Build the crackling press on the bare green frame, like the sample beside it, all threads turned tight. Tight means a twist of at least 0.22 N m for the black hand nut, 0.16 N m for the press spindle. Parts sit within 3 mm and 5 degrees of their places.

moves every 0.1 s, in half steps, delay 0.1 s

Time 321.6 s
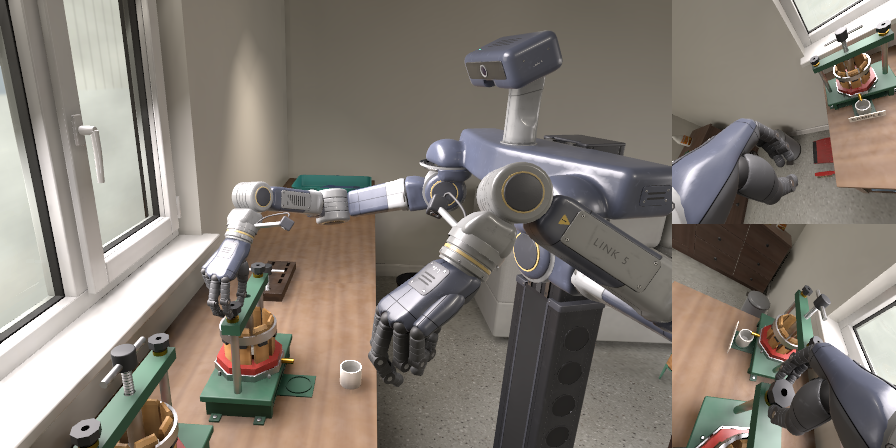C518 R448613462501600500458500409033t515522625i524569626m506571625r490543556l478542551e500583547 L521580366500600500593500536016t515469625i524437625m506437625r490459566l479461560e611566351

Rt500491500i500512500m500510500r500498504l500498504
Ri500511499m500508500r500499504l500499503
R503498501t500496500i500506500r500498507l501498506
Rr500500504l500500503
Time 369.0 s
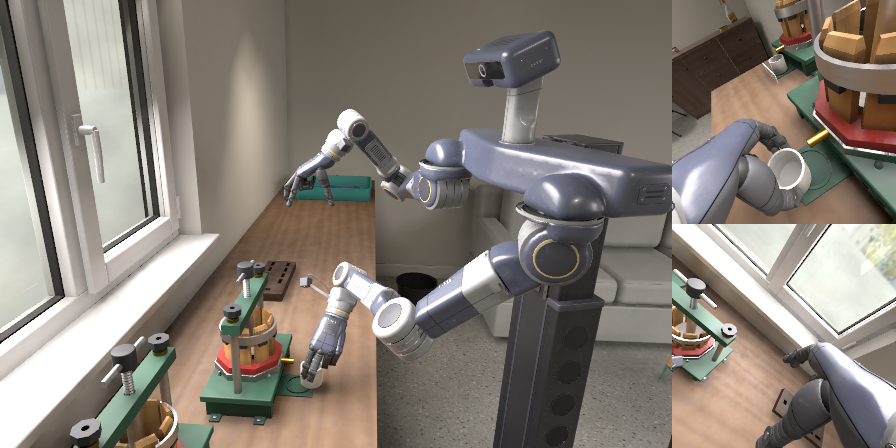C518 R485581553500600500400500498096t515488623i523604625m506606626r490541566l479539559e553578598 L488668487474596506522500598047t515486625i524424626m506423625r490457556l478458551e534612439

hold
L499498498
L487500498502500499500
L474502498e489484510
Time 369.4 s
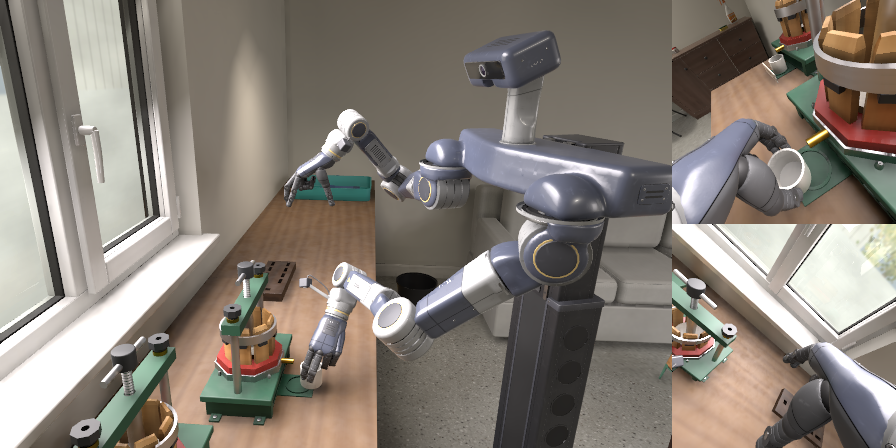C518 R485581553499600500400499498096t515488623i523604625m506606626r490541566l479539559e553578598 L487668487474596506522499598047t515486625i524424626m506423625r490457556l478458551e534611439

L469502501e488480515
L469500501
L482506500
L495510498t501488499i500506499m500506499
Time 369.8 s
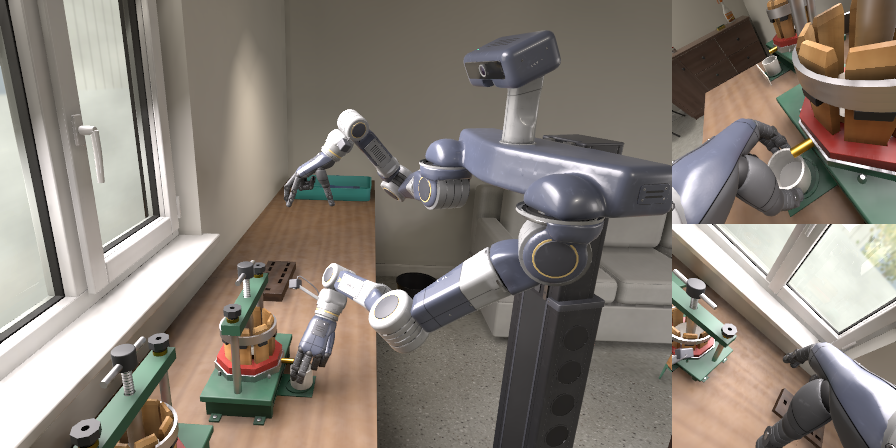C518 R485581553500600500400500498096t515488623i523604625m506606626r490541566l479539559e553578598 L481669487474596507522499598047t515486625i524424626m506423625r490457556l478458551e532608441

Lt500496500i500502500m500502500
Lt500501500i500499500m500499500
Lt500502500i499497500m500498500
Lt500503500i499496500m500496500
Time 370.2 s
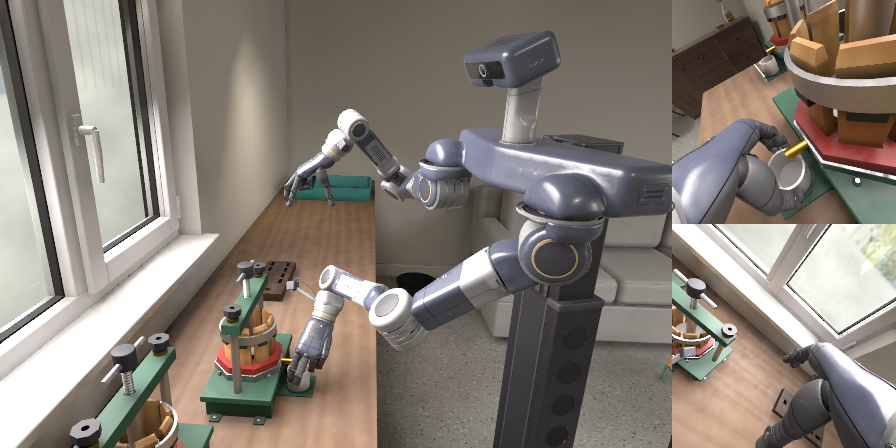C518 R485581553499600500400499498096t515488623i523604625m506606626r490541566l479539559e553578598 L480670487474596507522499598050t515488625i524423626m506422625r490457556l478458551e532608442

Lt500504500i500496500m500496500
Lt500505500i500492500m500493500r500501504l500502504
Lr500501503l500501503
Lt500502500i500496500r500502507l501502506
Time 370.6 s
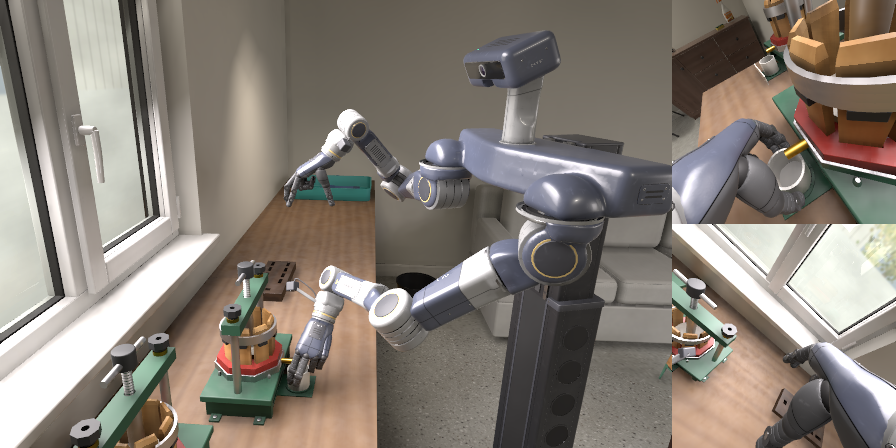C518 R485581553500600500400500498096t515488623i523604625m506606626r490541566l479539559e553578598 L480670487474596507522499598061t515492625i524416626m506416625r490458558l478460553e532608442

Lr500501504l501500503
Ll500500503
Lt500499500r500500502l500500502
Lr500500502
Lr500500502
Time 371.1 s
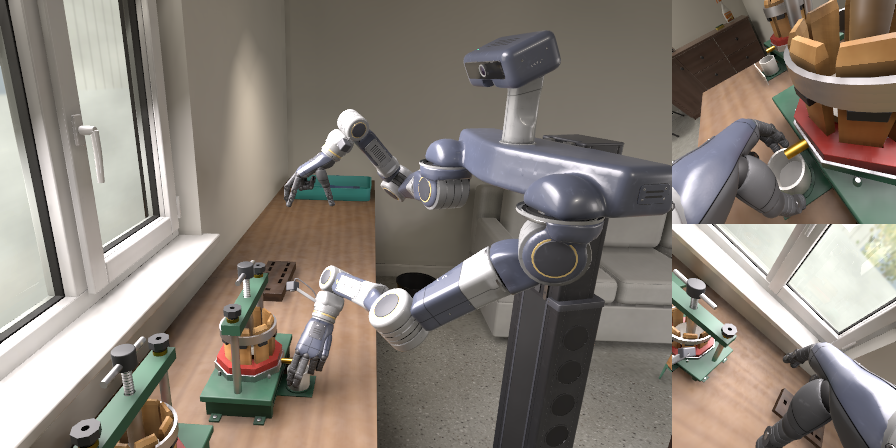C518 R485581553499600500400499498096t515488623i523604625m506606626r490541566l479539559e553578598 L480670487474596507522499598064t515493625i524413626m506414625r490459564l478460558e532608442

Lr500500502l501500501
L504496498
L508482498
L514466497
L523450497
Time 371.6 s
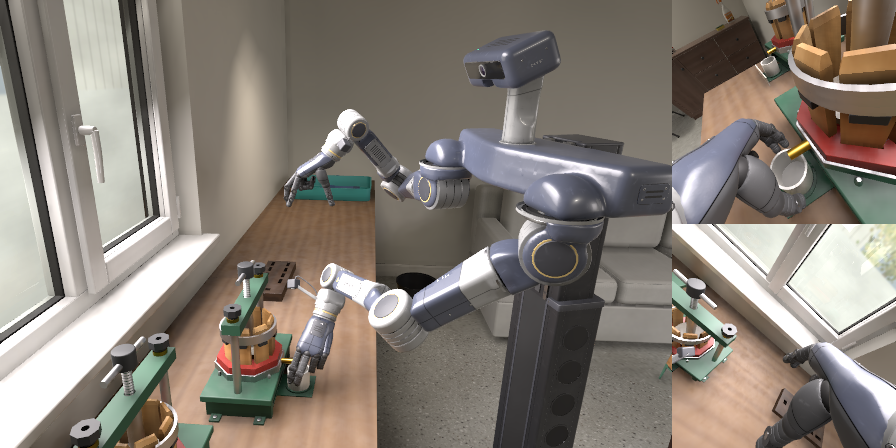C518 R485581553500600500400500498096t515488623i523604625m506606626r490541566l479539559e553578598 L481668487474596507522499598064t515493625i524413626m506414625r490459566l479460559e532608441

L534442496
L538446496
L537454497e493494490
L528464497e486484491
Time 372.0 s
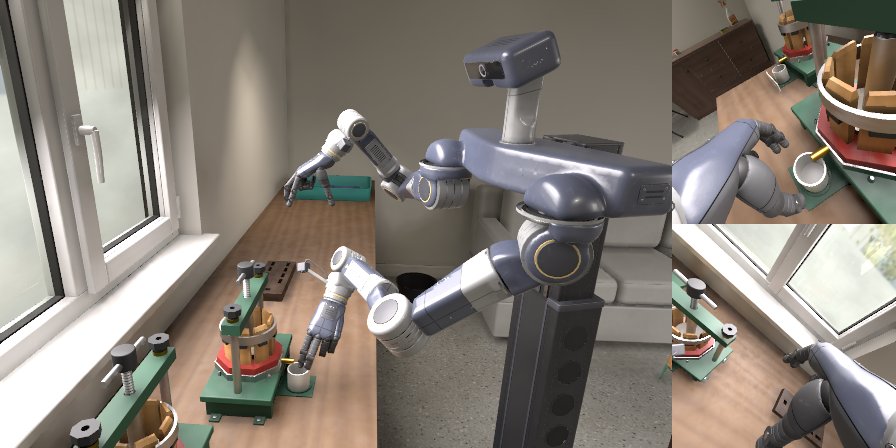C518 R485581552499600500400499498096t515488623i523604625m506606626r490541566l479539559e553578598 L488656487474596507522499598064t515493625i524413626m506414625r490459566l479460559e531609437

L518472495e473464487
L499482476500508500500e473466467
L480486454500518500500e483484441
L473478431499526498500e490492413
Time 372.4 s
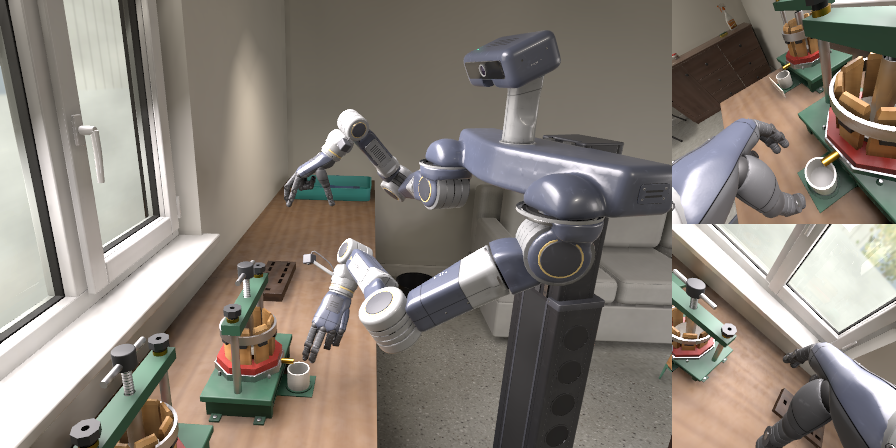C518 R485581553499600500400499498096t515488623i523604625m506606626r490541566l479539559e553578598 L488650482474596509528499596064t515493625i524413626m506414625r490459566l479460559e526603429

L477462417500532500500e495486396
L499442430500534500500
L526430455500534500500
L551428489500536500500e495472453
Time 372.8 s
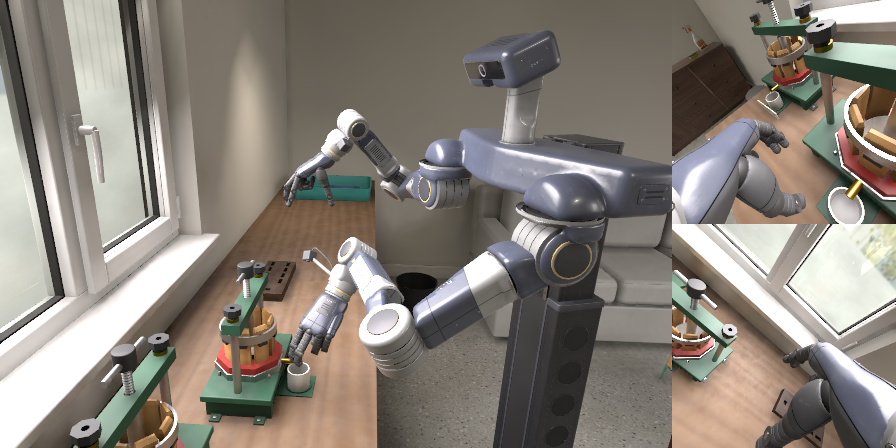C518 R485581552500600500400500498096t515488623i523604625m506606626r490541566l479539559e553578598 L486641468477596514549499587064t515493625i524413626m506414625r490459566l479460559e525600412

L567430515500534500500e480448479
L569440527500524500500e467422506
L561454531499512498500e463410524
L548468527499504498500e470422534
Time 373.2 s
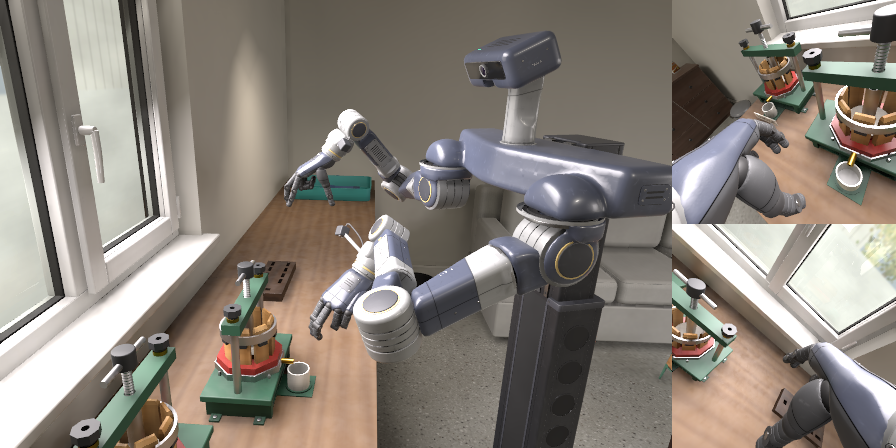C518 R485581553500600500400500498096t515488623i523604625m506606626r490541566l479539559e554578598 L501626472481596519567499574064t515493625i524413626m506414625r490459566l479460559e519584407

L534478521e481444533
L518488513e491470521
hold
hold
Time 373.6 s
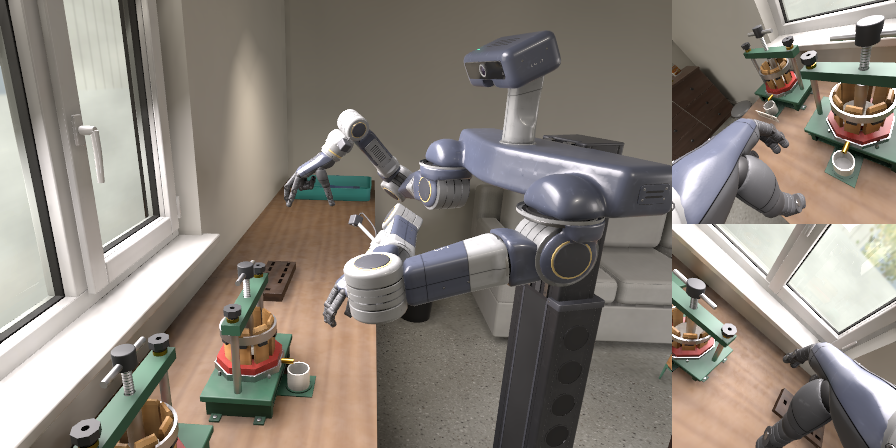C518 R485581553499600500400499498096t515488623i523604625m506606626r490541566l479539559e553578598 L506623475481596519567499574064t515493625i524413626m506414625r490459566l479460559e517576412

hold
hold
hold
hold
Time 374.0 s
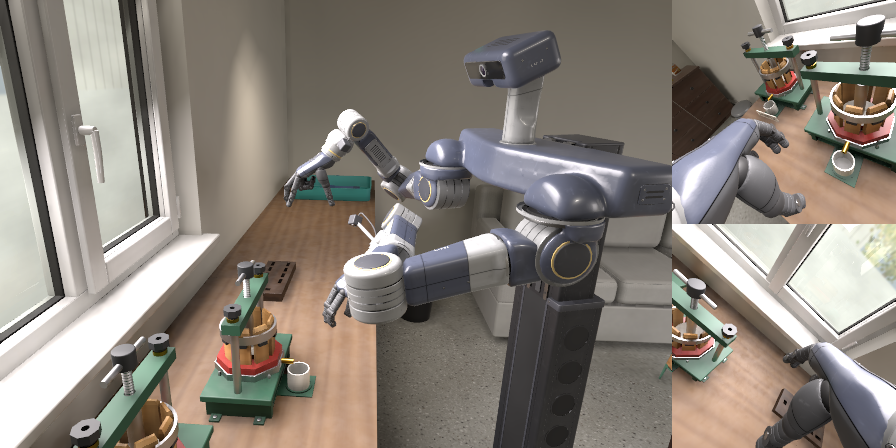C518 R485581552500600500400500498096t515488623i523604625m506606626r490541566l479539559e553578598 L505623475481596519567499574064t515493625i524413626m506414625r490459566l479460559e517576412

hold
hold
hold
hold
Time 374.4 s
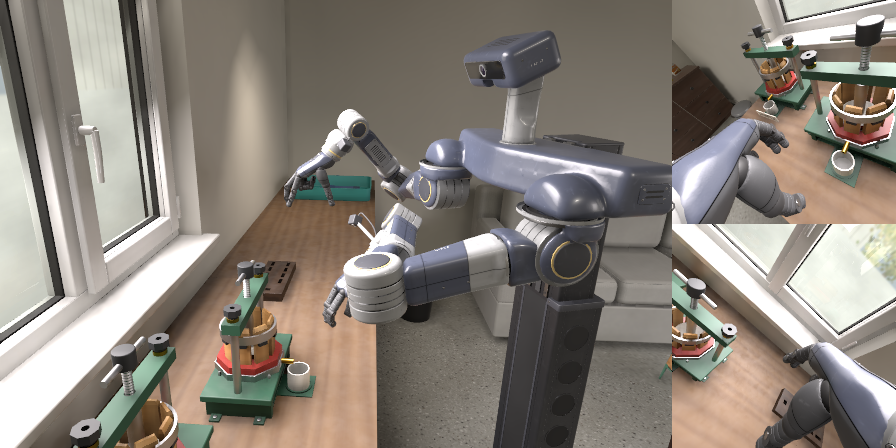C518 R485581553499600500400499498096t515488623i523604625m506606626r490541566l479539559e553578598 L505623475481596519567499574064t515493625i524413626m506414625r490459566l479460559e517576412

done
